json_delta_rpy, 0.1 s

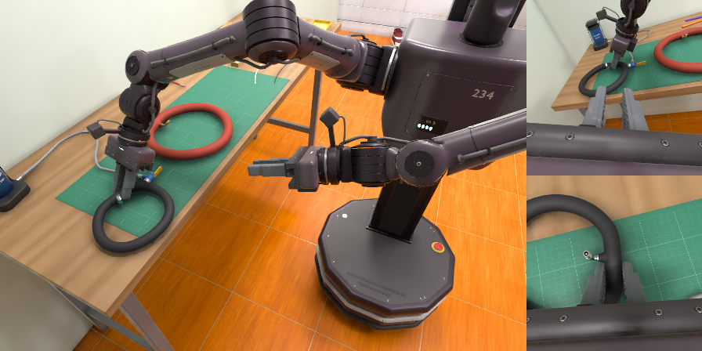R 524 -639 18, 56 -9 -82, -16 -99 0, 20. L 439 -319 147, 21 -95 -23, -91 -10 -40, 20. Camera 822 -107 564, -63 -33 -71, -44 90 -3

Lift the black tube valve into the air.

{"right": {"position": {"x": 0.3, "y": 0.0, "z": 11.7}, "grip": 0.00}}
